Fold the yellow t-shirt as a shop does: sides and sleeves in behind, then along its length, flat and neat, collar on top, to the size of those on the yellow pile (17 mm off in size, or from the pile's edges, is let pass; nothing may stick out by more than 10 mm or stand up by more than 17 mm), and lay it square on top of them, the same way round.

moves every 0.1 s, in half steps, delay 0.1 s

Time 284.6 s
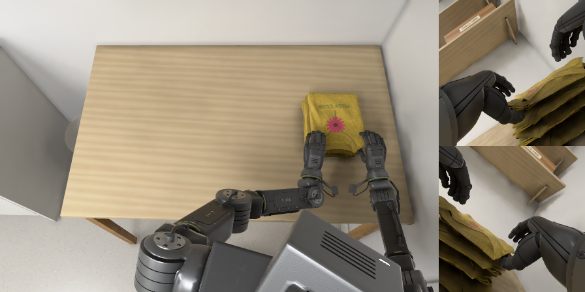C566 R609765368491555583502417555041t513512604i518566605m503566605r490566602l477568592e605730252 L575765368523555581495583445041t512488604i517434605m504435605r490433602l477432591e501722301

R497500477 L496500476t499508500
R496500476 L497500477
R496498476t499494500 L497500477
R496496476t500498500 L497498477497502500500
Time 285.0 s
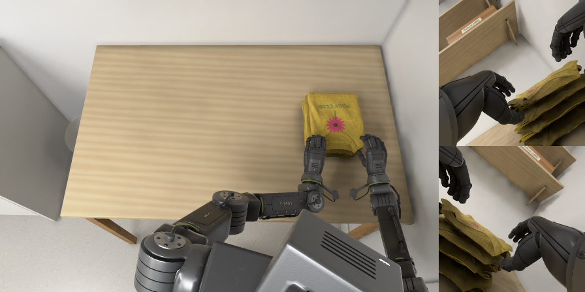C566 R608766364491555583502417555047t512506605i518566605m503566605r490566602l477568592e606731248 L575765364523555581495583445041t512488604i517434605m504435605r490433602l477432591e499724300

R497494477500500500500t501505500 L496498476t500507500e487504504
R497496477t501506500 L497494477t501497500e490502504
R497494477497500500500t501505500 L497494477t501493500e493502501
R497496477t500503500 L497496477e493506496
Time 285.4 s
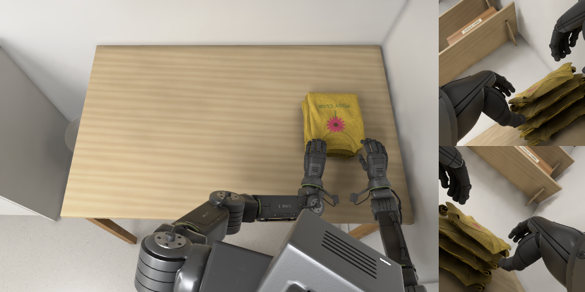C566 R608765360491556583502417556042t513511605i518566605m503566605r490566602l477568592e606731244 L574765361523556580495583444044t512491604i517434605m504435605r490433602l477432591e497725301

R497494480 L496496479e492510491
R497496480 L497496480t500498500e493512487
R497496483 L497496483497500500500e493512487
R496496487 L499496487
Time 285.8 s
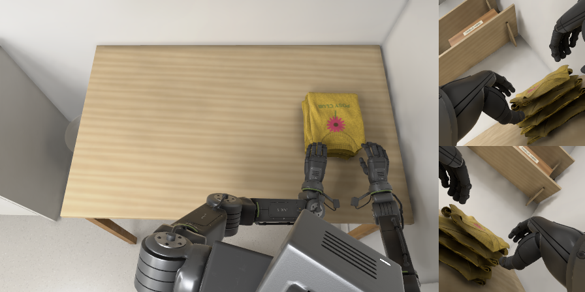C566 R608765357491556582502418557040t513513605i518566605m503566605r490566602l477568592e607732240 L574765357523556579494582443040t513487604i517434605m504435605r490433602l477432591e495726299

R497498491
hold
R499498499
hold
hold
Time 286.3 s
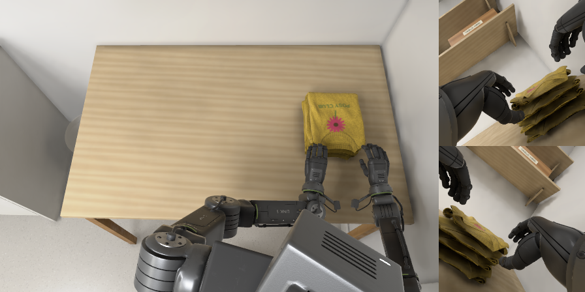C566 R608765356491556582502418557040t513513605i518566605m503566605r490566602l477568592e607732239 L574765357523557579494582443040t513487604i517434605m504435605r490433602l477432591e495727298

R497488500497500500500t500494500i500506500m500506500r500506500l500506500 L494490500t500506500i500494500m500494500r500495500l500494500
R496480499496502499500t500490500i500510500m500510500r500510500l500509499 L490480501499504499500t500510500i500490500m500489500r500491500l500491500e476506504
R494470500494502500500 L487472504496506499500e463508505
R494466503494502500500 L486466506493508499500m500495500r500495500e459508507
R494464503492502500500 L487464507493508499500l500499500
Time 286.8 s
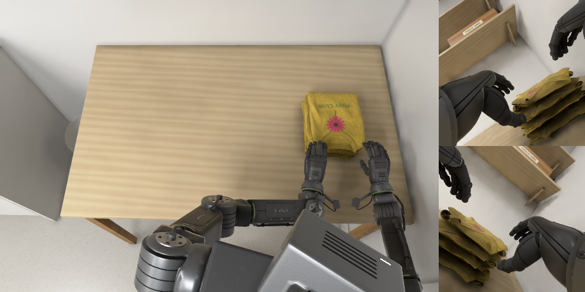C566 R608761357492558581503419559058t512504605i518575605m503575605r490575602l477576591e608731238 L573762357525558577493581441059t512496604i517425605m504425605r490425602l477423591e490728299

R496464504492502500500 L489462508493508499500
R496464504492502500500 L489462511493508499500
R496462507492500500500 L487462513492508500500
R494464508489500500500 L489464514490506499500
